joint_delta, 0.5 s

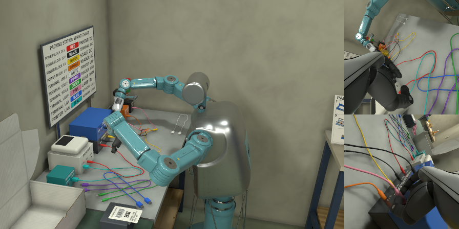R joints 125 31 -109 63 -41 63 99, 676 -159 105, 29 2 -96, -10 100 0, 2, tips 22 35 106, 19 58 109, 6 45 63. L joints 125 76 -78 101 126 -87 -61, 484 331 197, 27 0 -96, 0 100 0, 12, tips 18 -28 106, 18 -66 107, 7 -43 74. Torso joints 141. Base. Camera -11 1639 974, 17 -90 -40, -98 -20 4

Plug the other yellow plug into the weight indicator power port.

R551511490527514522530512t496493500i499510499m500498507 L498500498500499502499501t500499500i500499500m500500500 T501 B500500500
